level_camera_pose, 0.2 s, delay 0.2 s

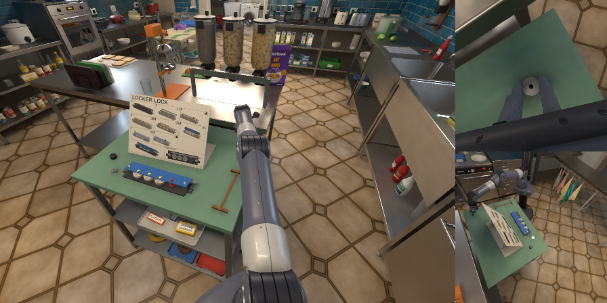R 110 673 841, 19 94 29, 84 0 -55, 26. Base. Camera 693, 0 67 74, 100 0 0
R527668460519594529584500445026 B500500500

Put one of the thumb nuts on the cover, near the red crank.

R527666460519594529584500445000
